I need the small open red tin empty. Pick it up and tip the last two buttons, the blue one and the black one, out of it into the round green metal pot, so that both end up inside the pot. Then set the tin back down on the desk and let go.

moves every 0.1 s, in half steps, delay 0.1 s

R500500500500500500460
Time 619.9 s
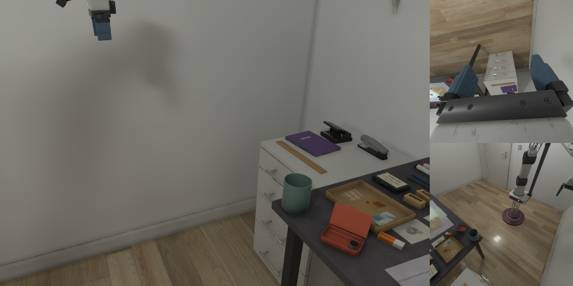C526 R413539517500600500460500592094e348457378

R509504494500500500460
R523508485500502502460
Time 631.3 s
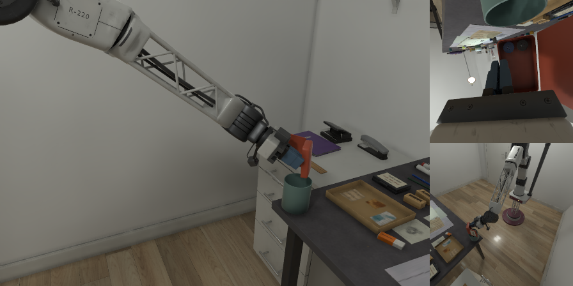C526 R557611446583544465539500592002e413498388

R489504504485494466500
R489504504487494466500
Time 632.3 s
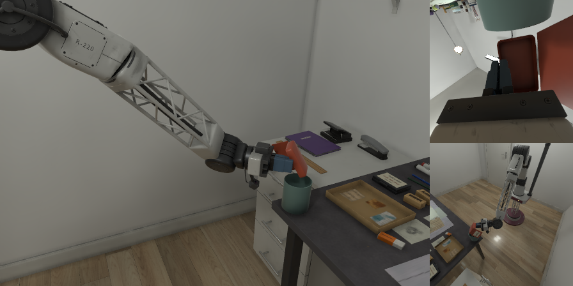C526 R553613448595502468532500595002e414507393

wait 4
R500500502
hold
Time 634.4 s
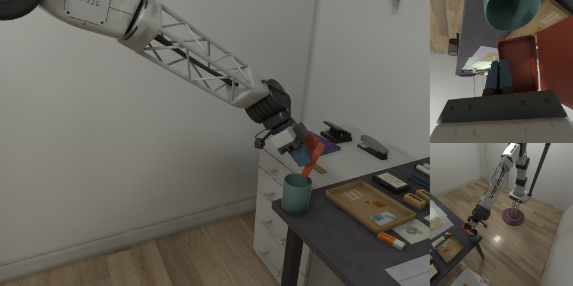C526 R561610444552581472547501588002e419495384

R515502483528508547500
R518508470528508547500
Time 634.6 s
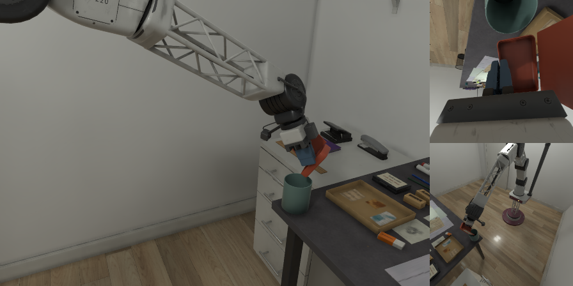C526 R563610443537591479549500587002e423496382

R523514454528508547500
R526522439530510547500
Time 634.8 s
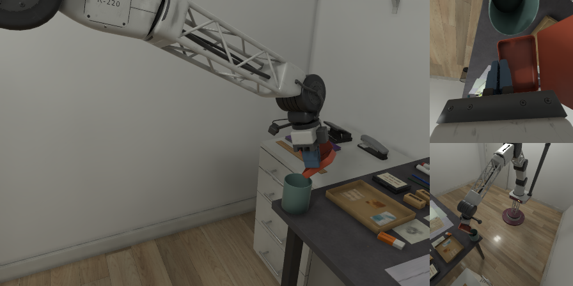C526 R565610439521597488552500586002e427498379

R527528431530510545500
R530536425530508545500
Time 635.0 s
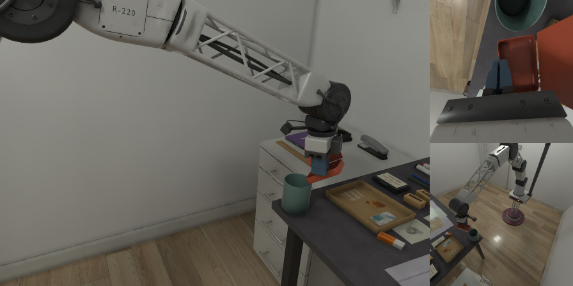C526 R568613433504600498555500584002e434501375

R530546425532508545500
R526560425532510545500
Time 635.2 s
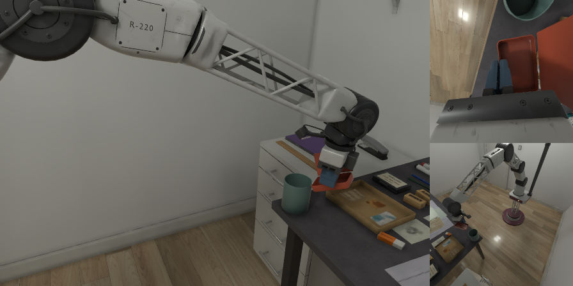C526 R571616425488599509557500582002e441506370

R521572432531510541500
R517584443528508535500
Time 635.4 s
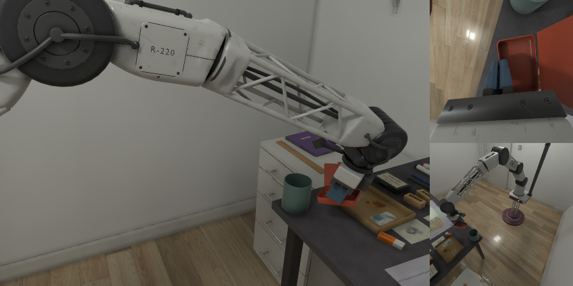C526 R574623418473594520560500580002e449513364

R514590456522506528500
R509586472514504518500
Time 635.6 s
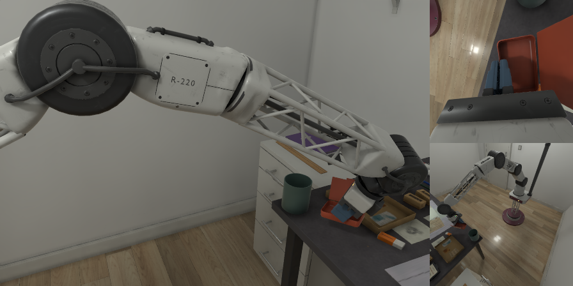C526 R576632412463588530562500579002e456521360

R505572485506502509500
R502550491503500504500
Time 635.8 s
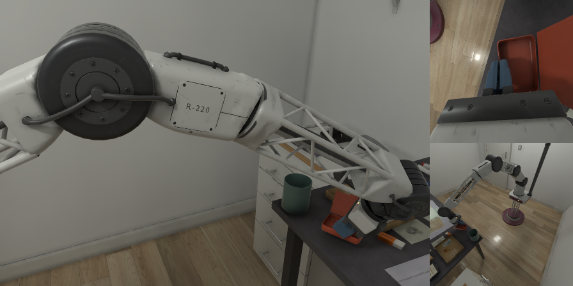C526 R577642410458584534563500578002e462530357

R501534496
R500520500
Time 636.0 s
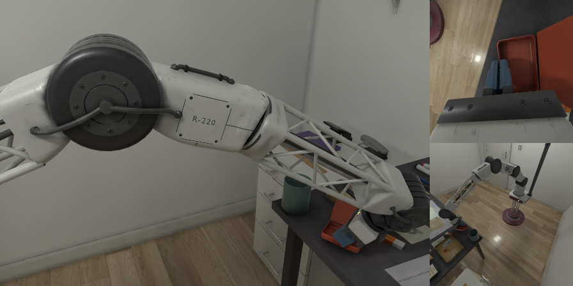C526 R577646409457584535563500578002e463532357

R500512500
R500506500
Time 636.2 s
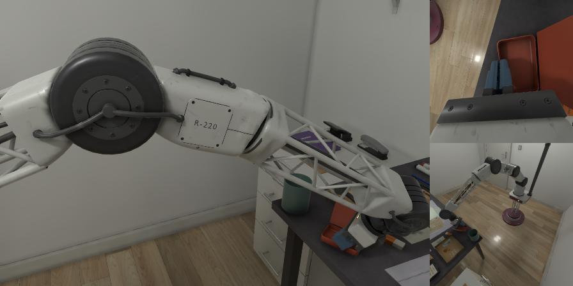C526 R577647409457584534563500578002e464533357

hold
hold
R500500500500500500530
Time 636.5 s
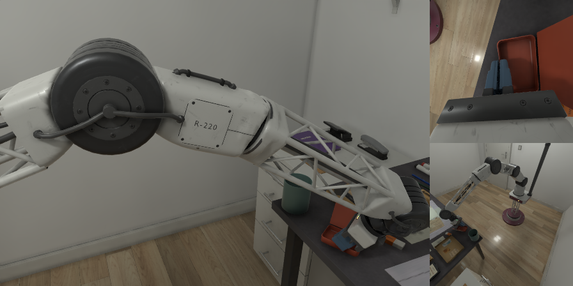C526 R577648409458584534563500578002e464533357

hold
hold
hold
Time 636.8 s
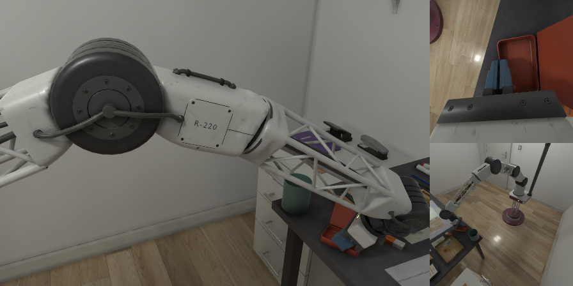C526 R577648409458584534563500578006e464533357

hold
R500500500
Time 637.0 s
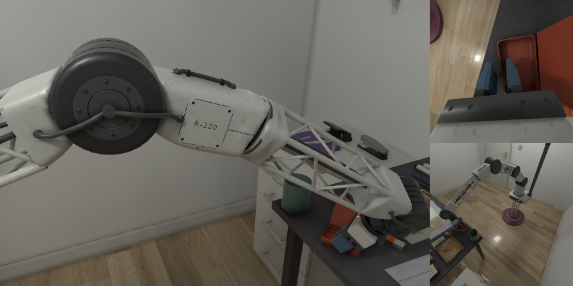C526 R577648409458584534563500578027e464533357

hold
hold
R500492500
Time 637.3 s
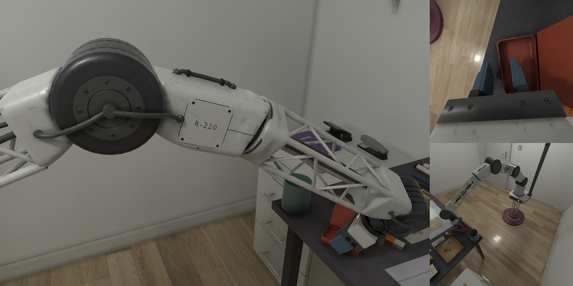C526 R577648409458584534563500578032e464533357

R500480500
R498460500
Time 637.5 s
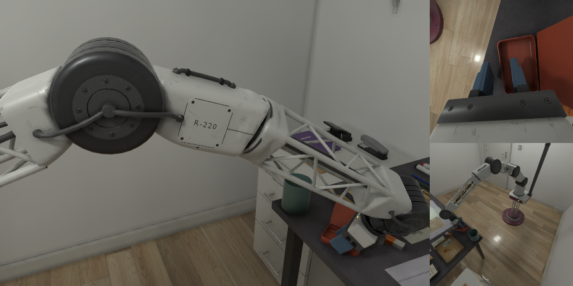C526 R577647409458584534563500578032e464533357

R496442499
R489424498
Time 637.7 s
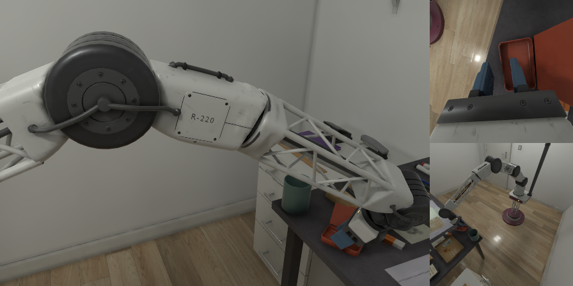C526 R576642409458584534563500578032e463531357

R482412493
R474414491
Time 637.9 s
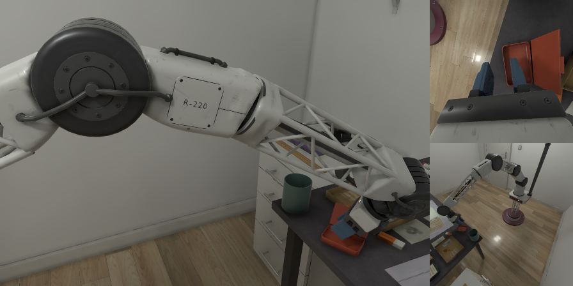C526 R575631409458584534563500578032e458523356

R465422487
R459438488
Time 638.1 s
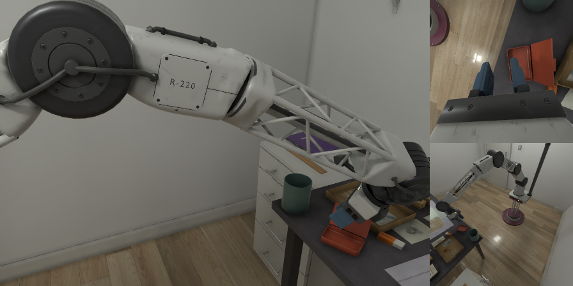C526 R571623407458584534563500578032e454516355

R458454486
R463472487
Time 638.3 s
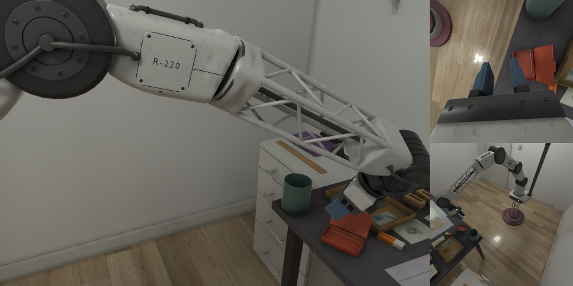C526 R568619406458584534563500578032e452513354

R471482490
R483492495
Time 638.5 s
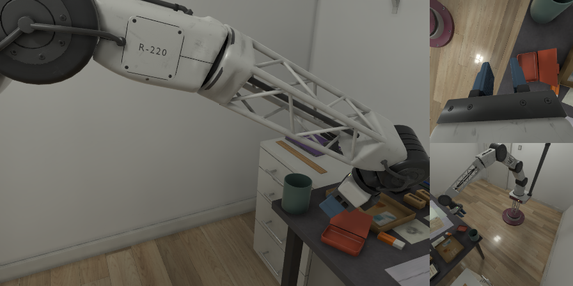C526 R563616405458584534563500578032e447507352

R493496497
hold
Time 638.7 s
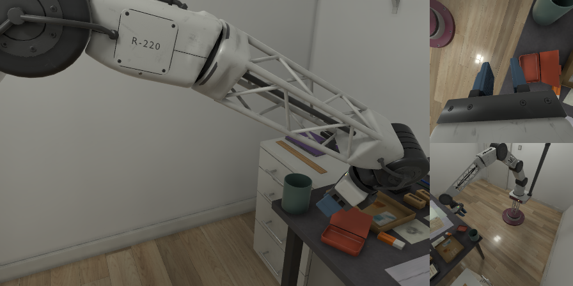C526 R563615404458584534563500578032e447506352

R500500500
hold
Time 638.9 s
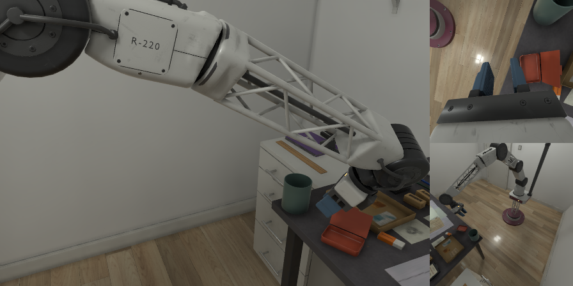C526 R562615404458584534563500578032e446506352

hold
hold
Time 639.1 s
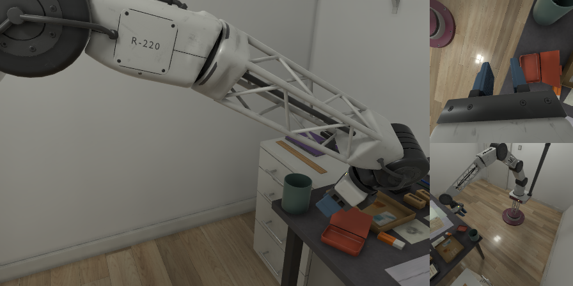C526 R562615404458584534563500578032e447506352

hold
hold
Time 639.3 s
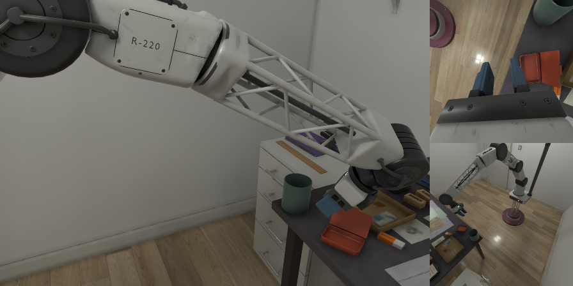C526 R563615404458584534563500578032e446506352

hold
hold
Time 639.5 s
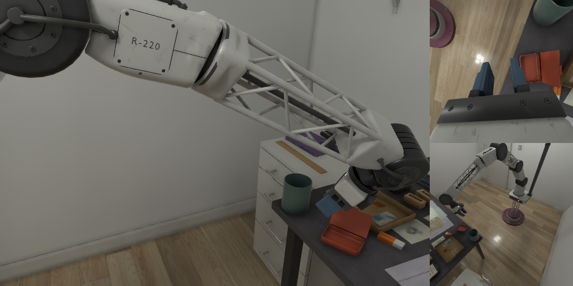C526 R563615404458584534563500578032e446506352

done
